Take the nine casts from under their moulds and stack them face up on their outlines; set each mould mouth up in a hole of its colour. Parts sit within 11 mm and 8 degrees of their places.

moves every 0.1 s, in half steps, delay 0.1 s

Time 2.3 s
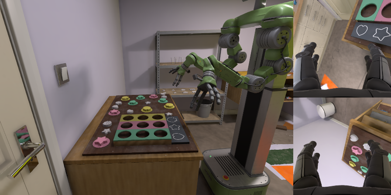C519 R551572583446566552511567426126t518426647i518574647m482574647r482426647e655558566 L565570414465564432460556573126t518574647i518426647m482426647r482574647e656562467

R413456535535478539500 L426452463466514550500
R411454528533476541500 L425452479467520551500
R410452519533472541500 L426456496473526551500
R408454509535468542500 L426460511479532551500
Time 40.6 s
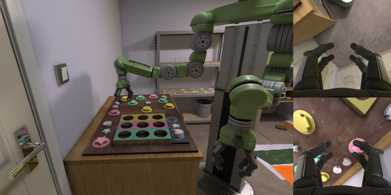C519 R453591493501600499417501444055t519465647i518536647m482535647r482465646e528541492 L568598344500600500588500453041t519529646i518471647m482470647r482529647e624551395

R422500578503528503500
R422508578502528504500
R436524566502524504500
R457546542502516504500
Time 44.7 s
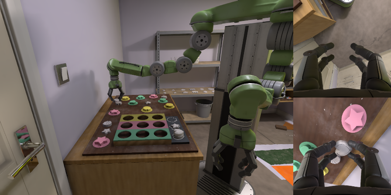C519 R442594503499600500416499446028t519478646i518522646m482522646r482477646e522542495 L568598344500600500588500453041t519529646i518471647m482470647r482529647e624551395

R583496422500436497500
R582500420500436497500m500488496
R582500420500436497500
R583498419500436497500
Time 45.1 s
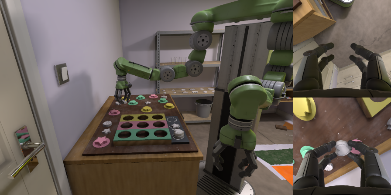C519 R459593487499600500448500415028t518478646i518522646m482522646r482477646e537549488 L568598344500600500588500453041t519529646i518471647m482470647r482529647e624551395

R585500420500436497500
R585500420500436497500
R582500420500436497500
R582500420500436497500
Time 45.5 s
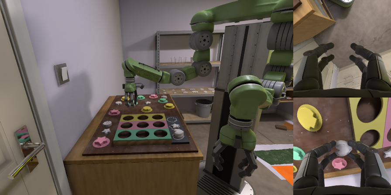C519 R476593470499600500491500400028t518478646i518522646m482522646r482477646e550553483 L568598344500600500588500453041t519529646i518471647m482470647r482529647e624551395

R582502420499436499500
R582502420499436499500
R583500419500436497500
R585500420500436497500
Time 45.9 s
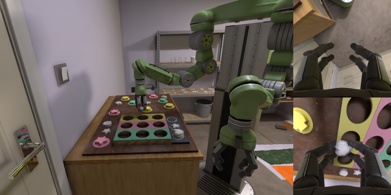C519 R492593454499600500535501406028t518478646i518522646m482522646r482477646e561555481 L568598344500600500588500453041t519529646i518471647m482470647r482529647e624551395

R583500422500436497500
R582500420499436499500
R582500420499436499500
R583502422499436499500
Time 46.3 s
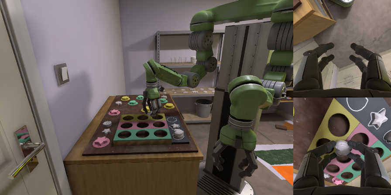C519 R508593437499600500573501431028t518478646i518522646m482522646r482477646e568556480 L568598344500600500588500453041t519529646i518471647m482470647r482529647e624551395

R581500422501436499500
R581500422501436499500
R581498422499438499500
R575500428499442499500
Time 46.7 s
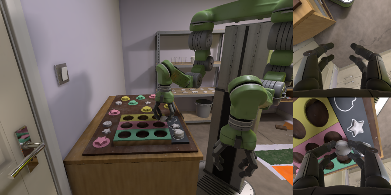C519 R525593420499600501596501471028t518478646i518522646m482522646r482477646e571556477 L568598344500600500588500453041t519529646i518471647m482470647r482529647e624551395

R565500440499450499500
R547500456499464499500
R526498477499480499500
R511498494
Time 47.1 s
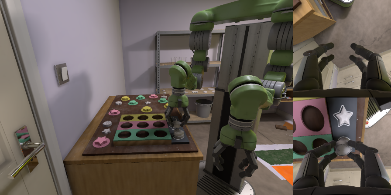C519 R537593409499600500600501502028t518478646i518522646m482522646r482477646e572556473 L568598344500600500588500453041t519529646i518471647m482470647r482529647e624551395

hold
R501500501499500499500
hold
hold
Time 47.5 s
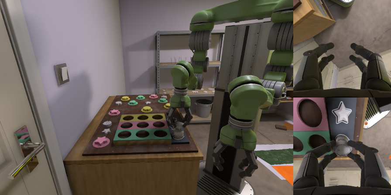C519 R537593408500600500600500504028t518478646i518522646m482522646r482477646e572556473 L568598344500600500588500453041t519529646i518471647m482470647r482529647e624551395

R500510503
R499522501
R499524501
R500522500e500506500
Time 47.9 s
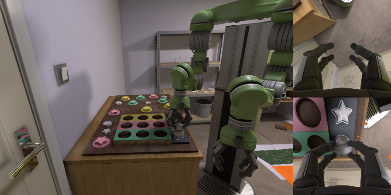C519 R537596408500600500600500504028t518478646i518522646m482522646r482477646e572559473 L568598344500600500588500453041t519529646i518471647m482470647r482529647e624551395

R501516501e500500503
R503512503500500500500e499498501
Re500500500
hold
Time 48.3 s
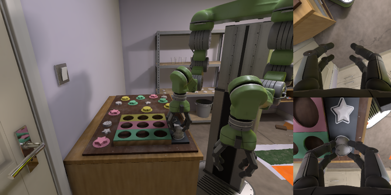C519 R537600408500600500600500504028t518478646i518522646m482522646r482477646e572558473 L568598344500600500588500453041t519529646i518471647m482470647r482529647e624551395

hold
hold
hold
R499500504
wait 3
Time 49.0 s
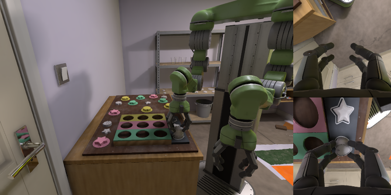C519 R537600408500600500600500504030t519477646i518523647m482523646r482476647e572559474 L568598344500600500588500453041t519529646i518471647m482470647r482529647e624551395

Rt500504499i499494499m499494499r499506499
Rt500501500i500499500m500499500r500501500
Rt500499500i500501500m500501500r500499500
R500502503t500498500i500501500m500501500r500498500
Rt500498500i500502500m500502500r500498500
Rt500497500i500503500m500503500r500497500
Rt500492500i500510500m500509500r500491500
Rt500487500i500515500m500514500r500487500
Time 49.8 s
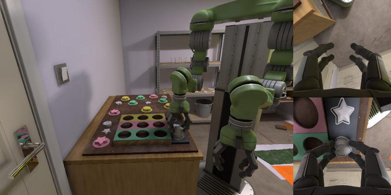C519 R537600409500600500600500504036t519474646i518525647m482526646r482473647e572559474 L568598344500600500588500453041t519529646i518471647m482470647r482529647e624551395

Rt500488500r500489500
Rt500493500r500493500
hold
hold
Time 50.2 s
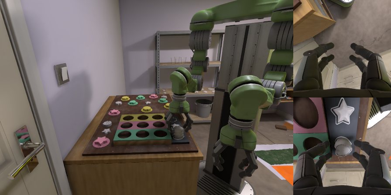C519 R537600409500600500600500504062t519461647i518539647m482538646r482461647e572559474 L568598344500600500588500453041t519529646i518471647m482470647r482529647e624551395

R499480501m500501500
R493446505
R471430512500496500500
R438442525500494500500
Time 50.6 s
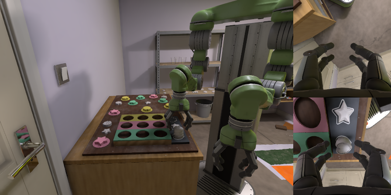C519 R535593409500600500600500504062t519461647i518539647m482539646r482461647e571554473 L568598344500600500588500453041t519529646i518471647m482470647r482529647e624551395

R408466533500492500500
R396484538500492500500
R393494539500492500500
R395500540501490501500
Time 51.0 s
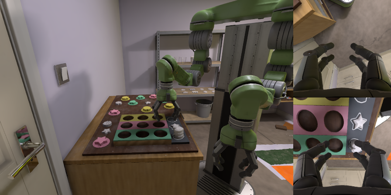C519 R516587416501600500600499509062t519461647i518539647m482539646r482461647e562550470 L568598344500600500588500453041t519529646i518471647m482470647r482529647e624551395

R395500540501490501500
R395498540500490503500
R395498540500490503500
R395498540500492503500
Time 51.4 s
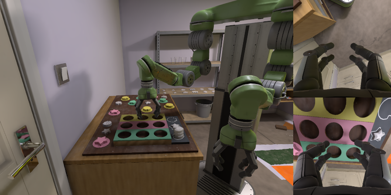C519 R494587424501600500599499517063t519461647i518539647m482539646r482461647e550550467 L568598344500600500588500453041t519529646i518471647m482470647r482529647e624551395

R395498540500492503500
R395498540500490503500
R395500540500490503500
R394498537500492503500
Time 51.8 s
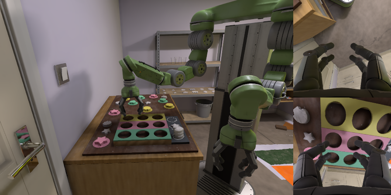C519 R472587432501600500597499523063t519461647i518539647m482539646r482461647e534548466 L568598344500600500588500453041t519529646i518471647m482470647r482529647e624551395

R396498538500492503500
R396498538500490503500
R397508537499490504500
R401524535499492504500
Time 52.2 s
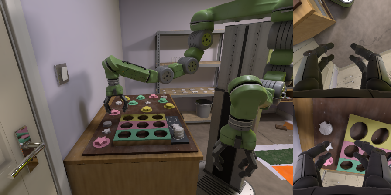C519 R450588440502600501596498530063t519461647i518539647m482539646r482461647e517540467 L568598344500600500588500453041t519529646i518471647m482470647r482529647e624551396

R425546527500494503500
R460564515500496503500
R488560505
R501536499
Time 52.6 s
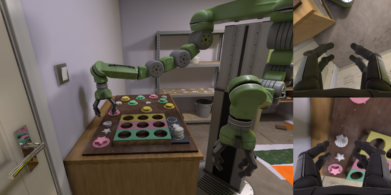C519 R436598445502600500594498533063t519461647i518539647m482539646r482461647e509534468 L568598344500600500588500453041t519529646i518471647m482470647r482529647e624551396

R504512496
hold
hold
hold
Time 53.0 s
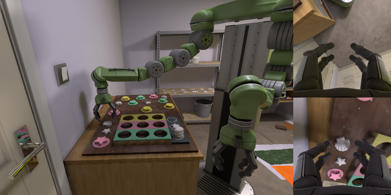C519 R436601445501600500594499533063t519461647i518539647m482539646r482461647e510535468 L568598344500600500588500453041t519529646i518471647m482470647r482529647e624551396

Re501482499
Re501482499
hold
R504498501
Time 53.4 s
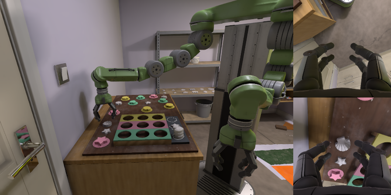C519 R436601445501600500594499533063t519461647i518539647m482539646r482461647e510534468 L568598344500600500588500453041t519529646i518471647m482470647r482529647e624551396

R504508501
R506524500499500501500
R508534500
R507536501
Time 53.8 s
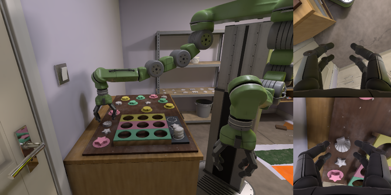C519 R436605445500600500594500533063t519461647i518539647m482539646r482461647e510535468 L568598344500600500588500453041t519529646i518471647m482470647r482529647e624551396

R504528501
R503518500
R504508501
hold
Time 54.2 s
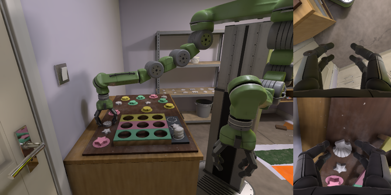C519 R436611445500600500594500533063t519461647i518539647m482539646r482461647e510535468 L568598344500600500588500453041t519529646i518471647m482470647r482529647e624551396

R504498501
hold
hold
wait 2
R506494500
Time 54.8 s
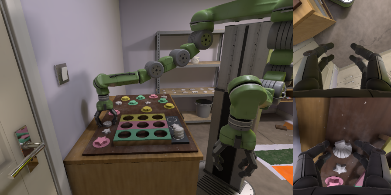C519 R436611445500600500594500533063t519461647i518539647m482539646r482461647e510535468 L568598344500600500588500453041t519529646i518471647m482470647r482529647e624551396

R507494498
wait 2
R504498501
Rt500503500i500497500m500497500r500503500
Rt500508500i500492500m500492500r500508500
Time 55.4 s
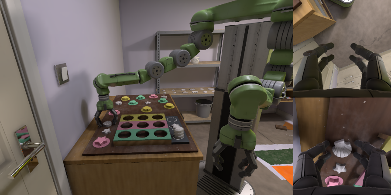C519 R437611444500600500594500533062t519461647i518539647m482539646r482461647e510536468 L568598344500600500588500453041t519529646i518471647m482470647r482529647e624551396

Rt500512500i500488500m500488500r500512500
Rt500511500i500488500m500488500r500512500
Rt500503499i500495499m500495499r500505499
Rt500501500i500499500m500499500r500502500
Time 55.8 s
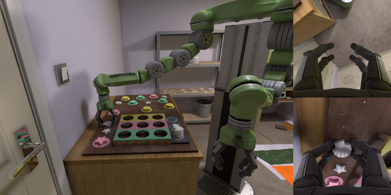C519 R437611445500600500594500533040t519472646i518528646m482528646r482472647e510536468 L568598344500600500588500453041t519529646i518471647m482470647r482529647e624551396

Rt500503499i500497499m500497499r500504499
Rt500507499i500491498m500491498r500509498
Rt500510498i500486497m500486497r500514497
Ri500486497m500486497r500514497
R504492501 L503498500
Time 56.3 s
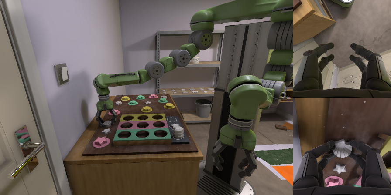C519 R437611445500600500594500533035t519475646i518526646m482526646r482474646e510536468 L568598344500600500588500453041t519529646i518471647m482470647r482529647e624551396

R504472501r500513496 L503490500
R504448501m500488497 L503482500
R504430501 L504476501
R504426501 L504476501
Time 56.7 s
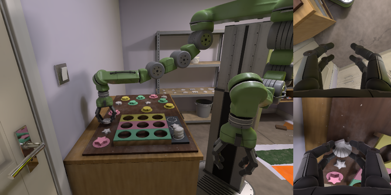C519 R437602445500600500594501533035t519475646i518526646m482526646r482474646e511536468 L568595344500600500588500453041t519529646i518471647m482470647r482529647e624549395

R504434501 L503480500
R504448501 L500482500
R504470498
hold
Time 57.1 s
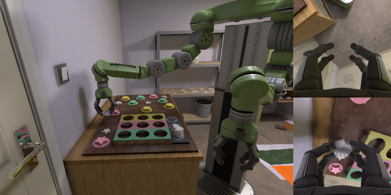C519 R437592445500600500594500533035t519475646i518526646m482526646r482474646e511533468 L568591344500600500588500453041t519529646i518471647m482470647r482529647e624547395

R503496500
hold
L504498501
hold
B498497498
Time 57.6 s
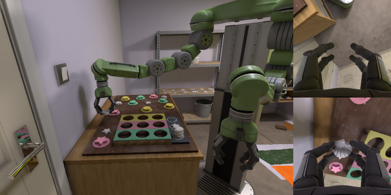C519 R437591445500600500594500533035t519475646i518526646m482526646r482474646e511533468 L568591344500600500588500453041t519529646i518471647m482470647r482529647e624547395

B491488492
B482475483
B473463475
B467456470
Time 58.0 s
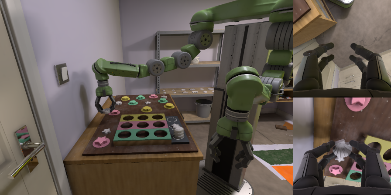C519 R436591457500600501595500530035t519475646i518526646m482526646r482474646e510533484 L564593352500600501587501450041t519529646i518472647m482470647r482529647e620547407

B465453468
B467455469
B472462474
B480474482
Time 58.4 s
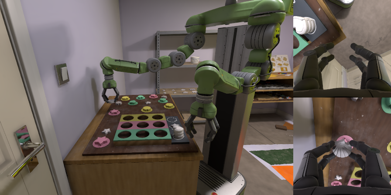C519 R433592502500600499598500521035t519475646i518526646m482526646r482474646e510533517 L551591386500600499582500443041t519529646i518471647m482470647r482529647e612547430

B490487491
hold
hold
hold
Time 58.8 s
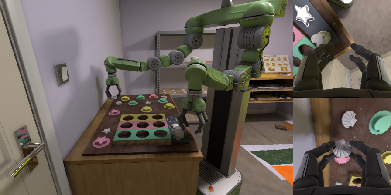C519 R434591511500600500598500519035t519475646i518526646m482526646r482474646e510533523 L549591392500600500581500441041t519529646i518471647m482470647r482529647e611547434

hold
hold
hold
hold
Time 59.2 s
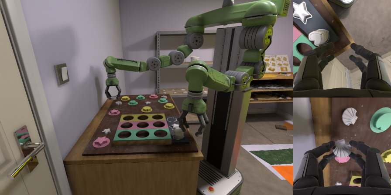C519 R434592511500600500598500519035t519475646i518526646m482526646r482474646e510533523 L549591392500600500581500441041t519529646i518471647m482470647r482529647e611547435

hold
hold
hold
R536498484500518500500
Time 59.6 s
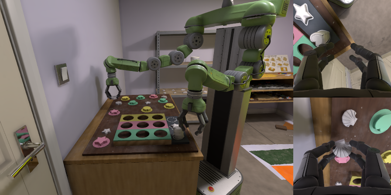C519 R434591511500600500598500519035t519475646i518526646m482526646r482474646e510533523 L549592392500600500581500441041t519529646i518471647m482470647r482529647e611547435

R570496466500538500500
R595498451500550500500
R602496443500554500500
R603498442499558499500
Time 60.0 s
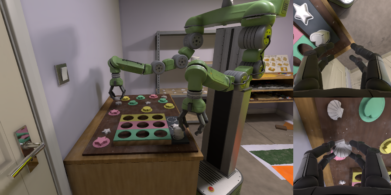C519 R447591503499600500600501492035t519475646i518526646m482526646r482474646e524543520 L549591393500600500581500441041t519529646i518471647m482470647r482529647e611547435

R603498442500558497500
R603500442500558497500
R602500443500558497500
R603500445500558497500
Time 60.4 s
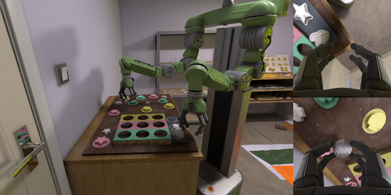C519 R468591491499600500588501453035t519475646i518526646m482526646r482474646e541547518 L549592392500600500581500441041t519529646i518471647m482470647r482529647e611547435

R604500443500556497500
R604500443499556499500
R602498443499558499500
R602498443500558497500
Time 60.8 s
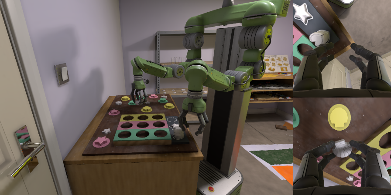C519 R489591479499600500562501422035t519475646i518526646m482526646r482474646e556547518 L549591392500600500581500441041t519529646i518471647m482470647r482529647e611547435

R602500443500558497500
R602500443499558499500e547498502
R603500445499558499500e540512501 Le499500499
R603500445499558499500e534510498
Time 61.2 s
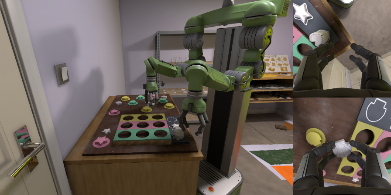C519 R509591467499600500525501403035t519475646i518526646m482526646r482474646e566546518 L549592392500600500581500441041t519529646i518471647m482470647r482529647e611547435

R602502443500556497500e530506497
R596506446499554499500e525502496
R588516453499548499500e521508495 Le499498499
R563536465499536499500
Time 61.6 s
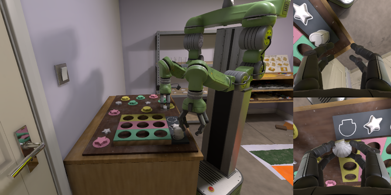C519 R529592456499600501486501401035t519475646i518526646m482526646r482474646e572548518 L549592392500600500581500441041t519529646i518471647m482470647r482529647e611547435

R539552481499522499500
R517542493
R506520500499502499500
R501506501
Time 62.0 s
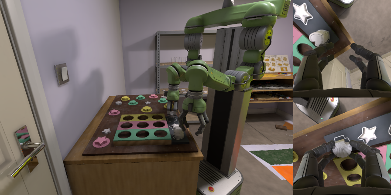C519 R536601452499600501473500404035t519475646i518526646m482526646r482474646e573551518 L549591392500600500581500441041t519529646i518471647m482470647r482529647e611547435

R501500501499500499500
hold
hold
hold
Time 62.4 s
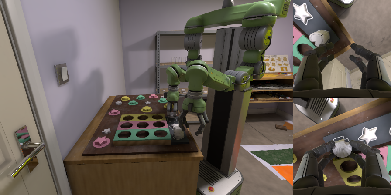C519 R536601452500600500473500404035t519475646i518526646m482526646r482474646e573551518 L549591392500600500581500441041t519529646i518471647m482470647r482529647e611547435

hold
R500500503
R499500504
R499500504
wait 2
R500510506
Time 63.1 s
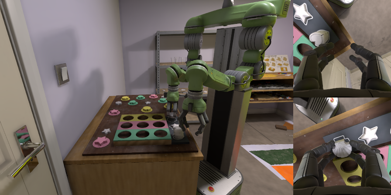C519 R536602452500600500473500404035t519475646i518526646m482526646r482474646e573551518 L549591392500600500581500441041t519529646i518471647m482470647r482529647e611547435

R500522508500498500500
R500526508
R499522504
R500516503
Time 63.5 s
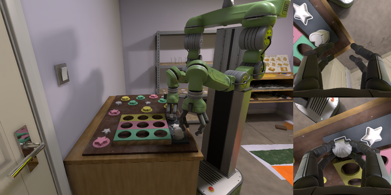C519 R536606453500600500474500404035t519475646i518526646m482526646r482474646e574554519 L549591392500600500581500441041t519529646i518471647m482470647r482529647e611547435

R500510503
hold
hold
hold
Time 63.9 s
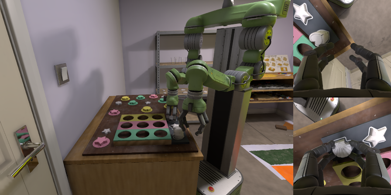C519 R536608453500600500474500404035t519475646i518526646m482526646r482474646e574554520 L549591392500600500581500441041t519529646i518471647m482470647r482529647e611547435

R501500501t500504499i500493499m500494499r500506499
Rt500499500i500499500m500499500r500501500
Ri500501500m500501500r500499500
Rt500499500i500502500m500502500r500499500
Rt500498500i500502500m500502500r500498500
Rt500497500i500503500m500503500r500497500
Rt500492500i500508500m500508500r500492500
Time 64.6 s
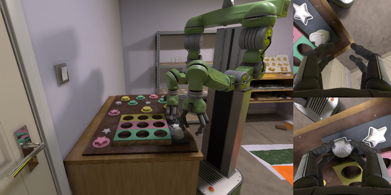C519 R536608453500600500474500404041t519472646i518529647m482528647r482472647e574554520 L549592392500600500581500441041t519529646i518471647m482470647r482529647e611547435

Rt500491500i500508500m500509500r500491500
hold
hold
hold
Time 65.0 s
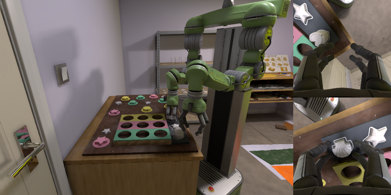C519 R536608453500600500474500404058t519463646i518537647m482537647r482463647e574554520 L549591392500600500581500441041t519529646i518471647m482470647r482529647e611547435

hold
R499480504
R492448509
R473434524500498500500
